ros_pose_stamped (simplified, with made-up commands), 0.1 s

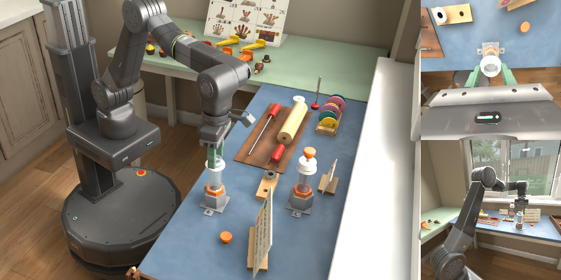R 659 -139 166, 0 0 -100, 32 -95 0, 46. Camera 1196 -822 852, -51 63 -58, 78 63 0
pose: {position: {x: 0.6591, y: -0.1388, z: 0.1661}, orientation: {x: 0.987, y: 0.162, z: -0.001, w: 0.001}}
gripper: {position: 0.0456}

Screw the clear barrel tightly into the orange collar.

pose: {position: {x: 0.6586, y: -0.1390, z: 0.1653}, orientation: {x: 0.917, y: 0.400, z: -0.001, w: 0.001}}
